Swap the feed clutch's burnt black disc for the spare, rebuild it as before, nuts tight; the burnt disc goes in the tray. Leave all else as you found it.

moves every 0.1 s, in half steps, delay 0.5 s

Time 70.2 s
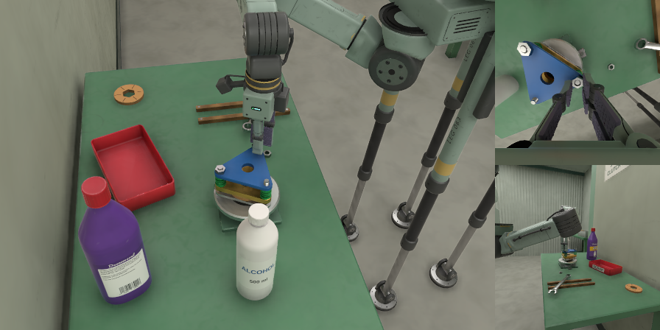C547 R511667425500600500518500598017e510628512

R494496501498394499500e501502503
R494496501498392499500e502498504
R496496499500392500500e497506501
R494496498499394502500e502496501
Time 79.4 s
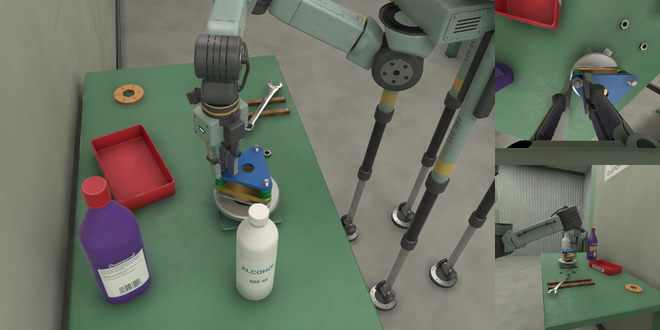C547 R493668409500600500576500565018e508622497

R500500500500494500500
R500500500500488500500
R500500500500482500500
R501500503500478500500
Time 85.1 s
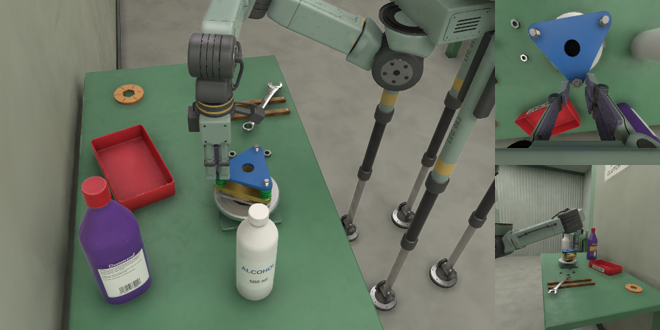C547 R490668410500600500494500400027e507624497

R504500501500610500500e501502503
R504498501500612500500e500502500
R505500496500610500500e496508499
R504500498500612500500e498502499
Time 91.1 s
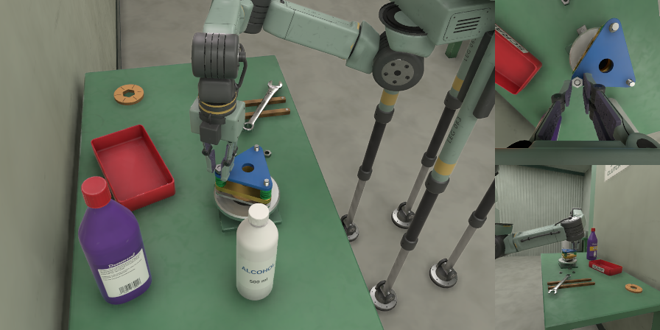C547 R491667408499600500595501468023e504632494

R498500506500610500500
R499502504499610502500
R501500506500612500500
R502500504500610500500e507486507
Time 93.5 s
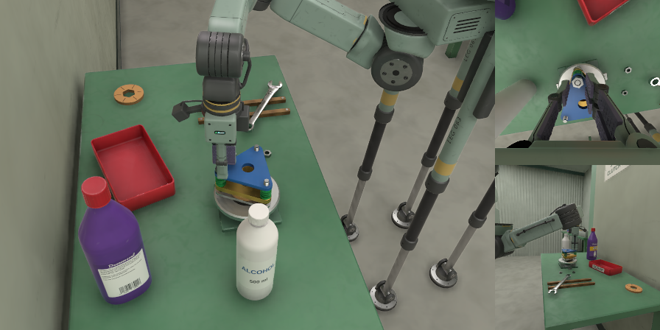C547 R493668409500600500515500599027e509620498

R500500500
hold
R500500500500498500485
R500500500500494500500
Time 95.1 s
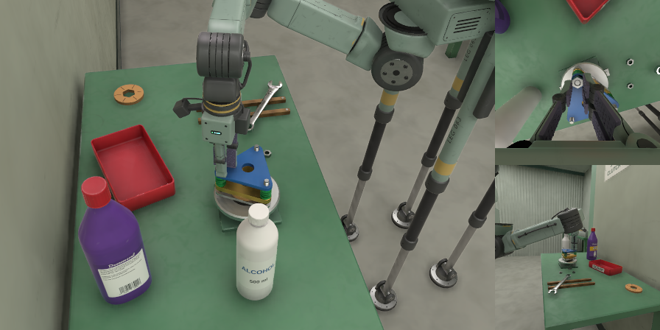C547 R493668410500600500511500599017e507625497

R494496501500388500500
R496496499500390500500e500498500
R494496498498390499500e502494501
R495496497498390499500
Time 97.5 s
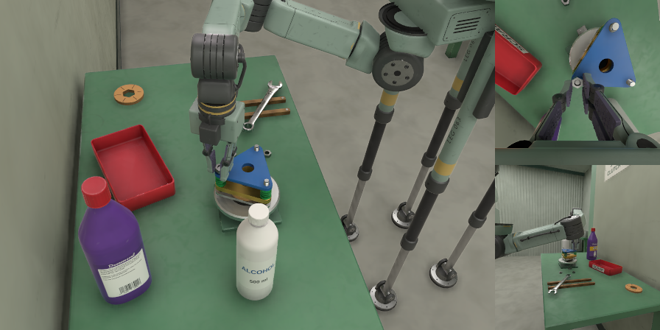C547 R491667408500600500596500471017e504631494

R500498500500514500500
R499502502500532500500
R498502503500554500500
R498500503500578500500
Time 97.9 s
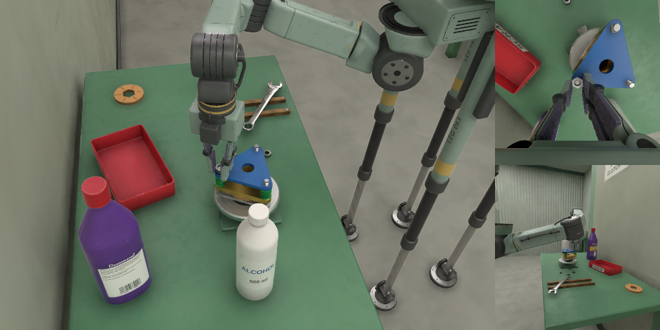C547 R491667408500600500596500472017e504632494

R496500502501598498500
R496500502501608498500e513466506
R497500505500610500500
R499500504500610500500
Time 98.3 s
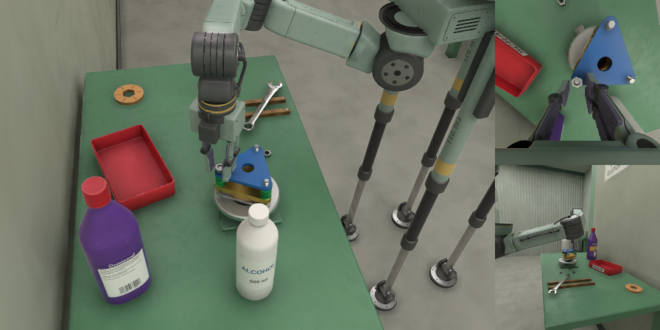C547 R491667408500600500592500461027e504631495

R501500506500612500500
R501500506500610500500e510480507
R501500506500612500500e504494508
R501500506500612500500e503496507
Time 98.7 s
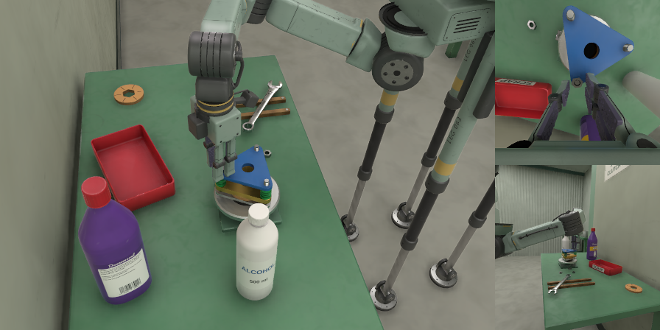C547 R490667409500600500549500413027e506626496

R502500504500610500500e499502504
R505500503500612500500e501500503
R506502502500610500500e498508503
R506502502500610500500
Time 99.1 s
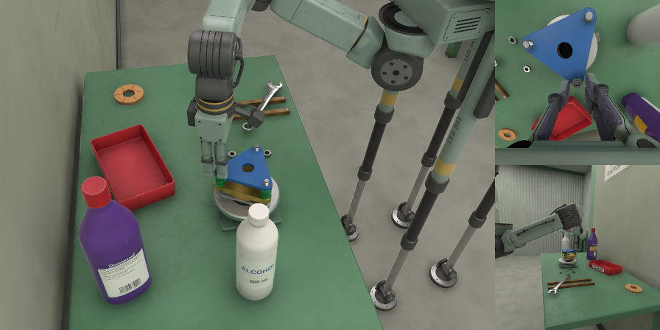C547 R491667410500600500473500404027e509620497

R504500501500610500500e500500500
R504498498500610500500e500500500
R505502496500610500500e495510497
R504500498500610500500e499500497
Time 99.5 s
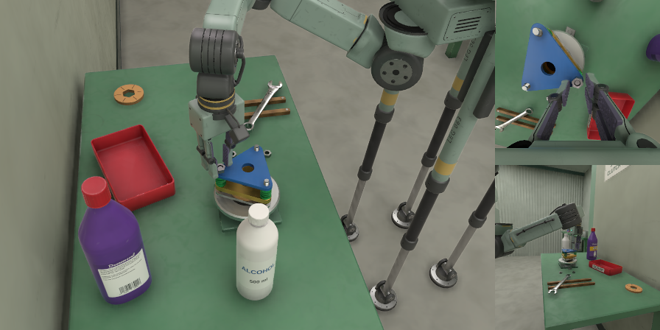C547 R491667411500600500412500453027e509620498

R504500498500608500500e499500497
R502498497500610500500e501496496
R502500494500610500500e502494494
R502500494500610500500e499500494
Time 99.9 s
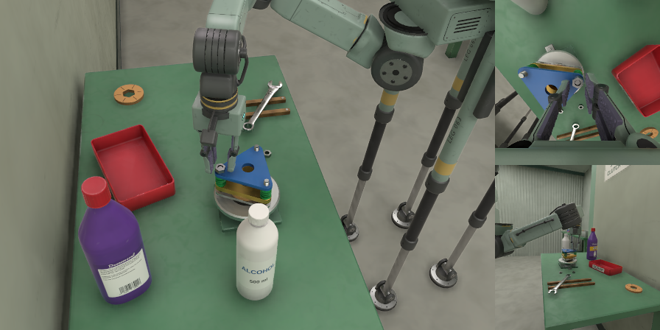C547 R492667411500600500405500530027e509620499

R501500496500608500500e497502493
R498500496500608500500e496506495
R498500496500608500500
R498500496500592500500e498502496
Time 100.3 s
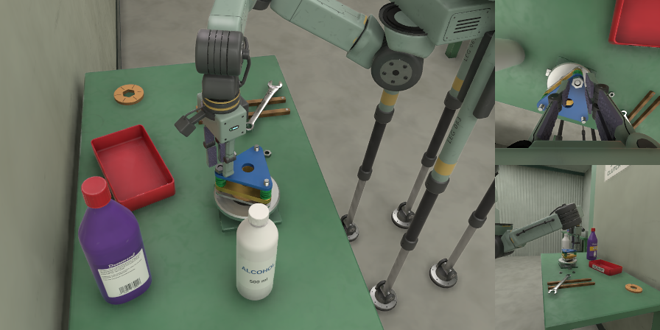C547 R493667410500600500455500589027e509620498

R498500496500572500500e493512495
R499502497500542500500
R500500500500514500500
hold
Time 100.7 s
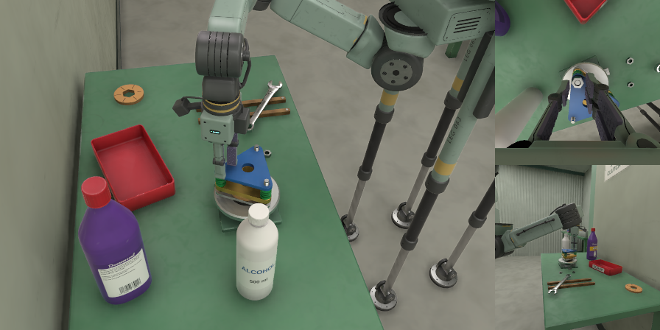C547 R493667409500600500533500595027e509620497

hold
R500500500500494500485
R502500501500486500500
R502500501500468500500
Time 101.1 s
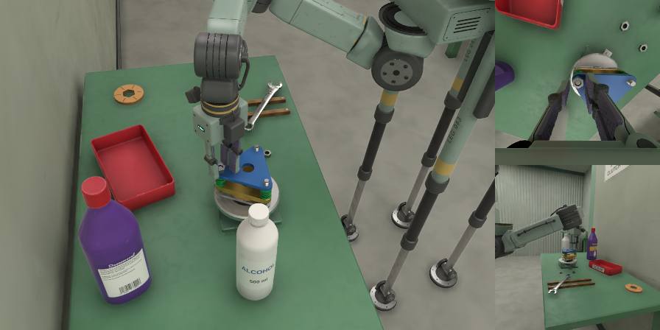C547 R492668408500600500576500566027e508621496

R502500501500448500500
R502500504500424500500
R502500504500406500500e487534498
R501498506500396500500
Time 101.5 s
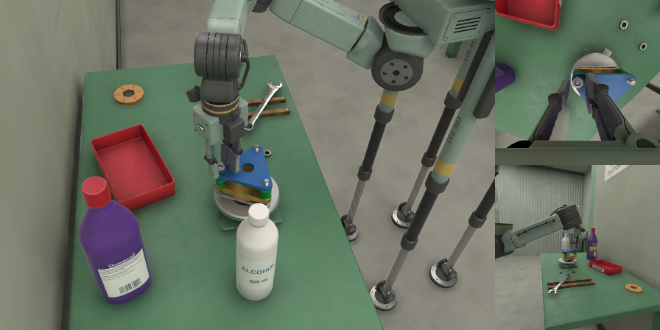C547 R493667409500600500575500566027e508620497

R499498504500394500500
R499498504500394500500e499504502
R498498503500394500500
R498498503500392500500e499502502
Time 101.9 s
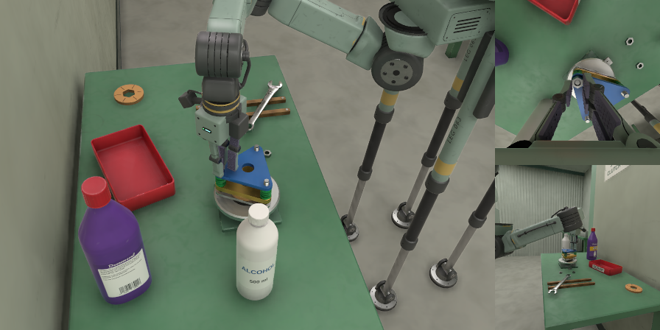C547 R493667409500600500547500588017e507623497

R498498503500392500500e503492502
R496496502500392500500
R496496502500392500500e502496501
R494496501500392500500e502494501
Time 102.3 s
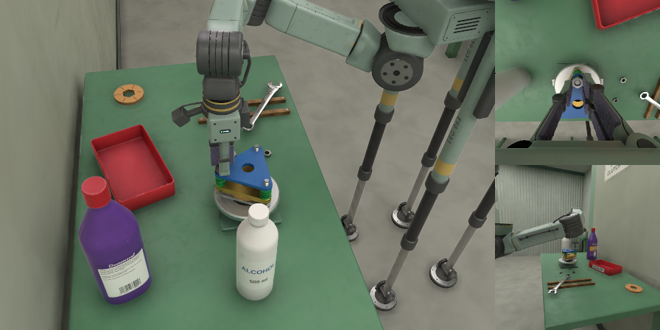C547 R493667410500600500474500597017e505629497

R496496499498394499500
R496496499498394499500e503492499
R497496498498394499500
R495496497500392500500
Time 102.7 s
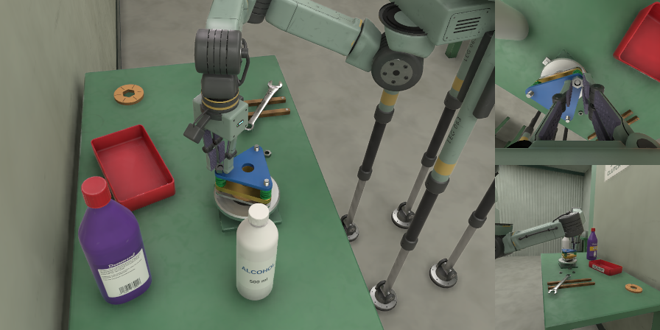C547 R492667411500600500414500551017e506629497

R498496496500394500500e501496496
R498496496497394501500
R499496494498392499500e499498497
R499496494500392500500e502490497
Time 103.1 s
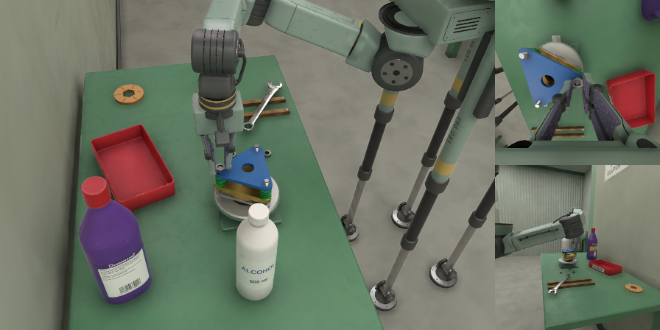C547 R491667411500600500403500477017e506629497

R502496494500392500500
R502496494498394499500e497506493
R502498494498394499500e501496496
R502500497500410500500
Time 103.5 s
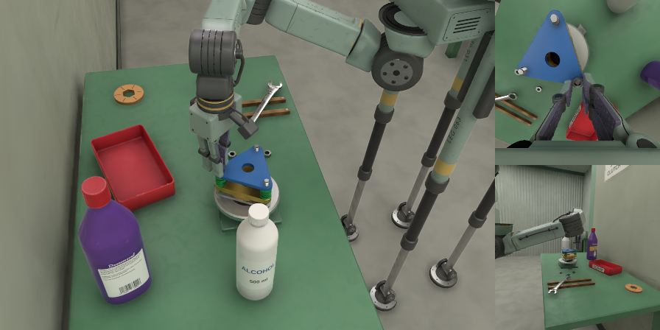C547 R490667410500600500446500416017e505629497

R501500498500430500500
R501500498500462500500
R500500500500486500500
hold
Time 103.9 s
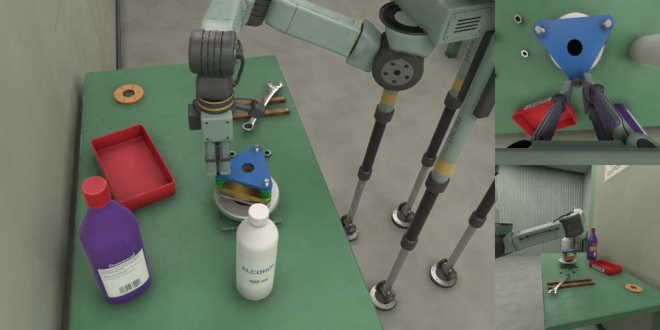C547 R490667409500600500520500402017e505629495

R500500500
hold
R500492500
R499484504500502500500
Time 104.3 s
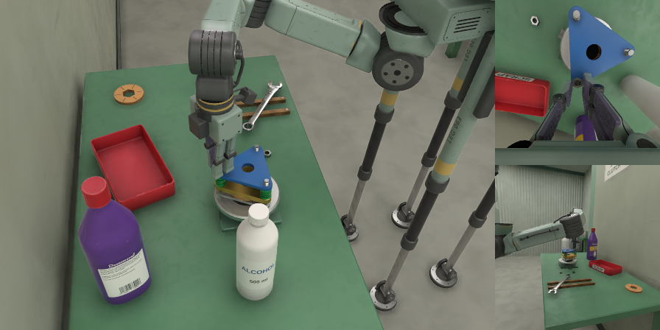C547 R491667409500600500565500424017e505630495

R493476517500518500500
R486476534500538500500
R480488550500562500500
R479504556500580500500e520480552
R478518557501590498500
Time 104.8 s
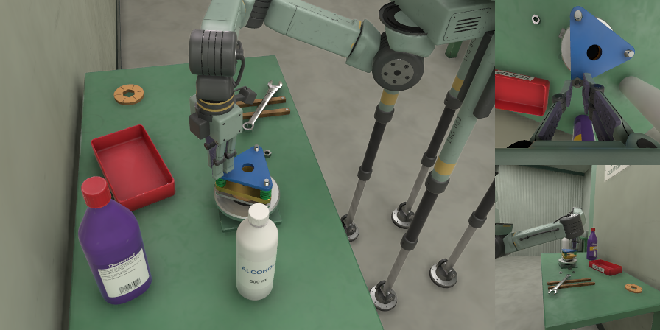C547 R491666409500600500566500425017e505629495

R480524554501590498500
R481532552500592500500
R482536548500590500500
R483542546500590500500
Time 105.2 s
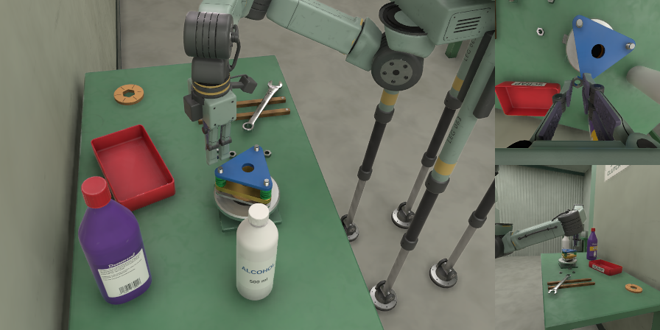C547 R488662415500600500545500411017e507626500

R484546540500590500500
R487550537502592501500
R488554531500590500500e505520525
R490558525500592500500e500530524
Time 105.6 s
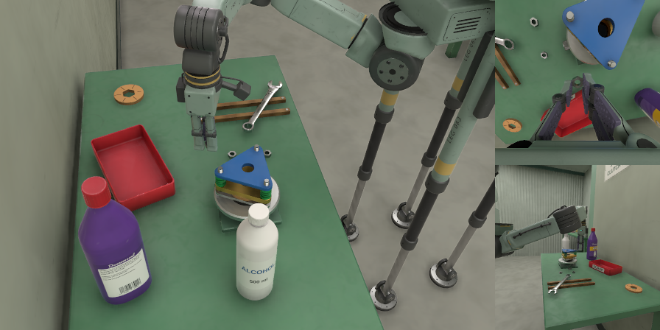C547 R484667426500600500481500402017e511624511

R493560517500588500500
R497560512500574500500
R498560506500554500500
R498552503500528500500
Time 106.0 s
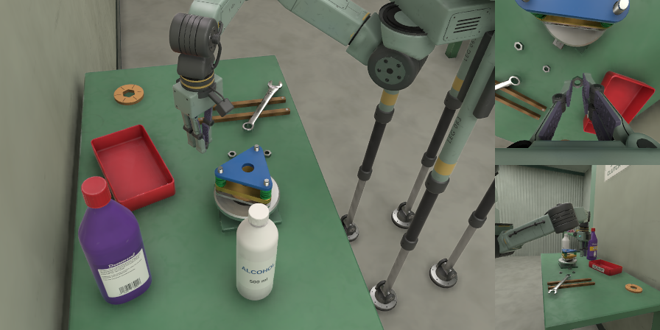C547 R481676435500600500425500433017e515623518

R500540500
R500526500
R500514500
R500506500
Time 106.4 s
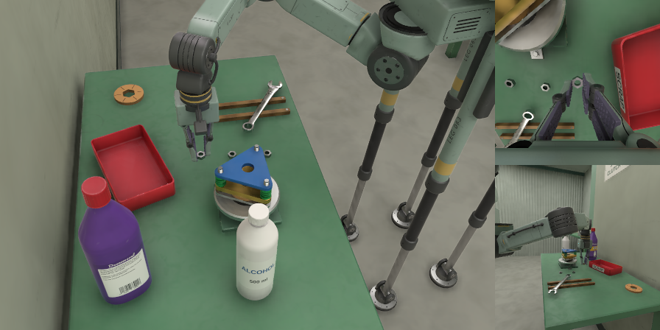C547 R479689439500600500401500488017e515628522

hold
R500504500500502500500
hold
R500504500500500500500
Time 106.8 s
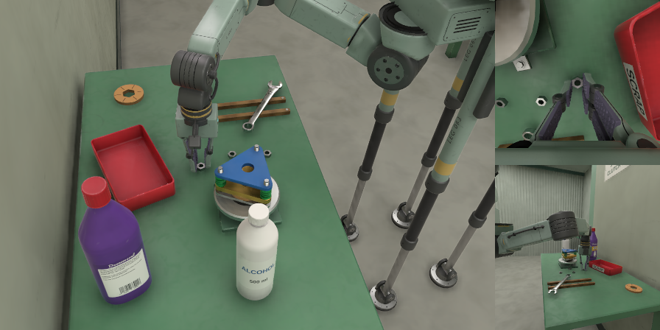C547 R479698440500600500400500500017e514631523

R500504500500500500540
R500502500500500500540
R500500500500500500540
R500496500500498500540
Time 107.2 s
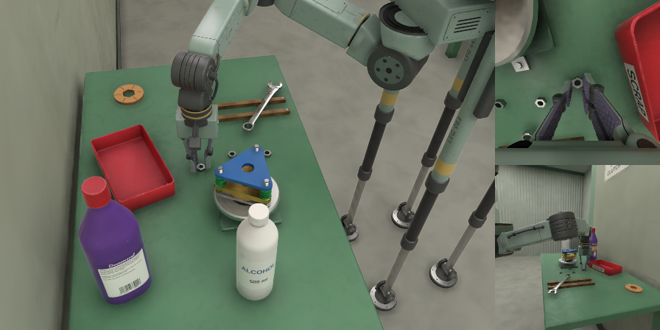C547 R479698440500600500400500501017e514631523

R500494500500500500540
R500488500500500500540
R500476500500502500540
R501448498500510500540
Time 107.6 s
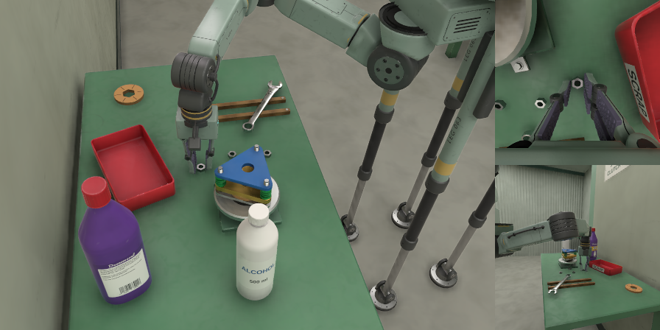C547 R479698440500600500400500501027e514631523

R505420493500520500540
R512402486500532500540e503474488
R522398479500540500533e501474481
R533406467500544500500e498474472
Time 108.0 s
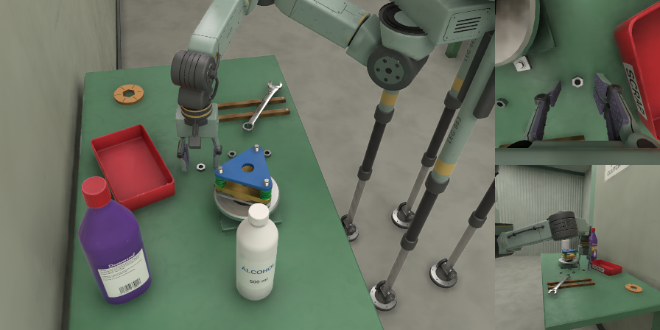C547 R479697440500600500400500501062e514630523

R546412451500548500500e494472459
R557436438501546498500e491472450
R566456429501546498500e484484443
R574482420500546500500e483486440
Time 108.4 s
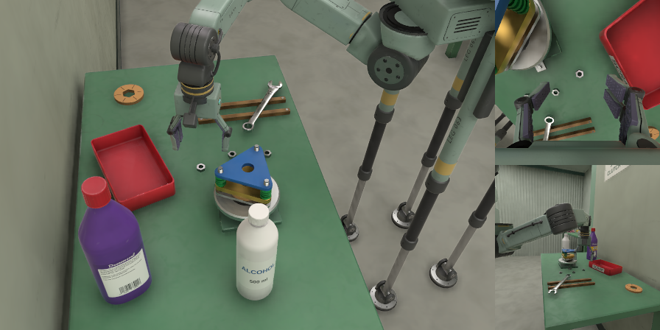C547 R481680438500600500402500518097e516625522

R572508423500544500500e480498440
R561532435500538500500e476516447
R549548449498528499500e479524459
R528548470498514499500
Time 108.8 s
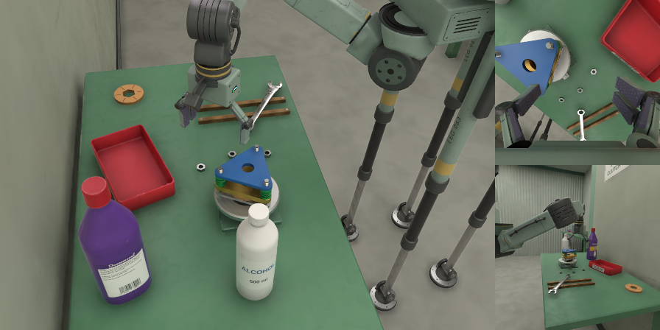C547 R491663427500600500413500550117e515619514

R510536490
R500522500
R500514500
R500506500
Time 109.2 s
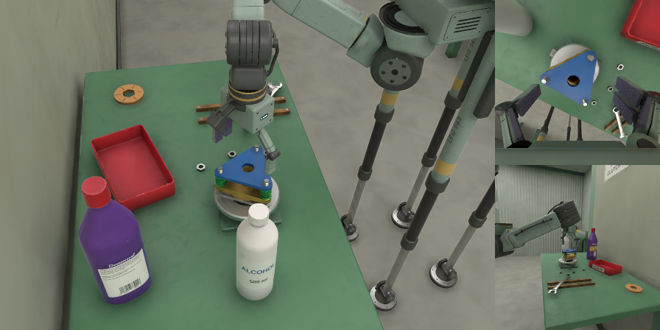C547 R505666412499600500432499573117e511618502

R500502500
hold
hold
R500500500500502500478
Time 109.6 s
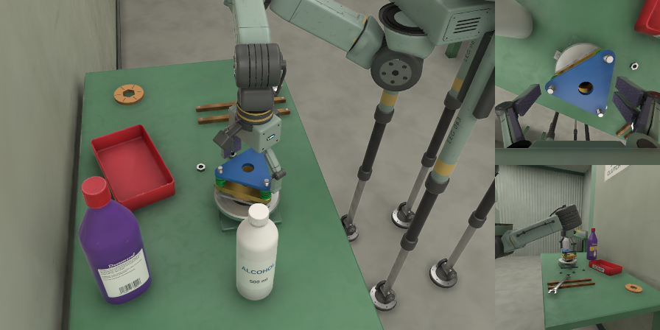C547 R507673410500600500435500576117e509621500

hold
hold
hold
hold
hold
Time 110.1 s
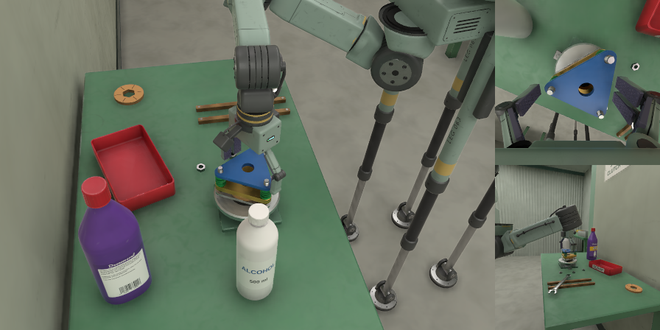C547 R507673410500600500434500576117e509622500

hold
hold
R500488500
R500464500
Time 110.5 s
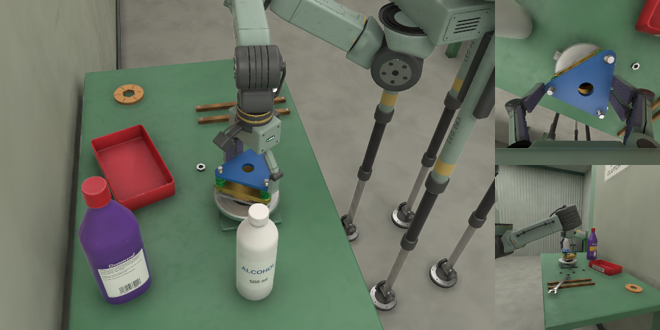C547 R507673410500600500435500576105e509622500

R514448497
R543450493e506480487
R572466484e492502473
R594484472e489504459
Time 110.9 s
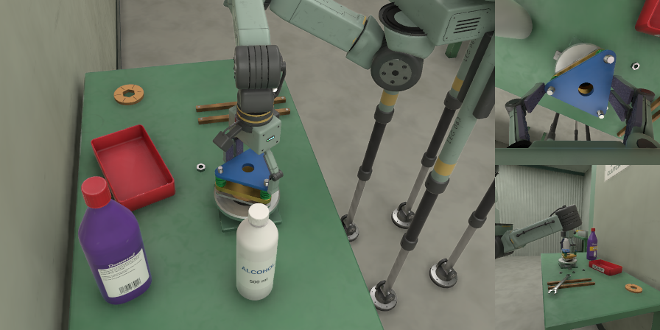C547 R507673410500600500435500576105e509622500

R602498461
R603506449e494498428
R593512438e488514407
R580520426e494512399
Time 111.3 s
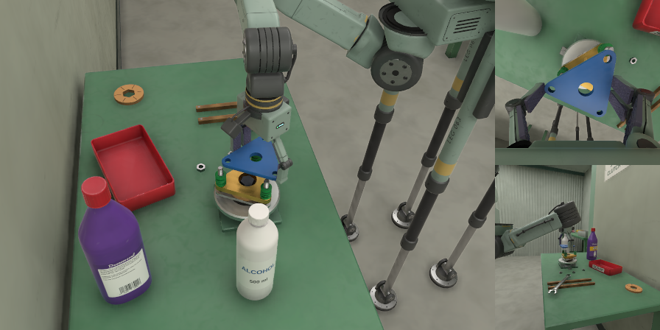C547 R513664409500600500435500576105e510618499

R566526414
R556530405
R537536400
R521538398
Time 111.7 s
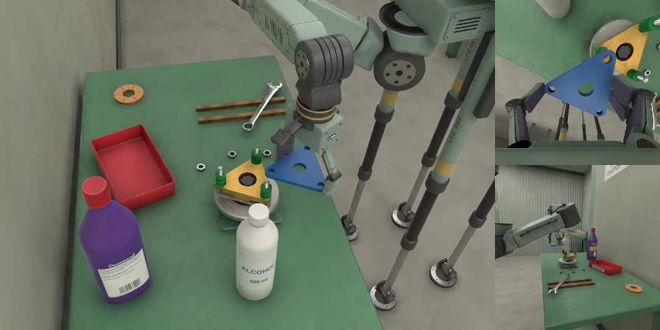C547 R534664400499600500435500576105e508618488

R506544395
R492546398
R483552401
R474558407
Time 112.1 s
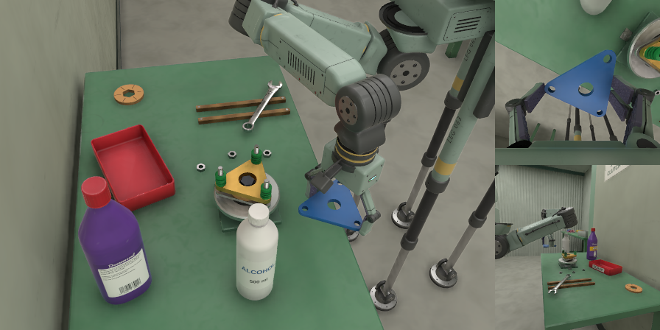C547 R547670382500600501435499576105e509619466

R472566420
R473574440
R479570464
R486552485
